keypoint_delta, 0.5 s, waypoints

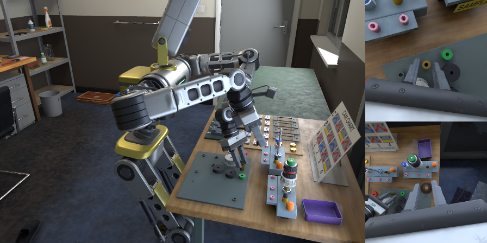R 227 423 760, 47 88 -3, -5 0 -100, 25. L 229 664 998, 33 88 -34, -72 0 -69, 30. Base. Camera 703, -1 43 90, 100 2 0

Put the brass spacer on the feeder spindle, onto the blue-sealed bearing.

R500500500499500488501500512 L500512501501499499501499499 B500500500
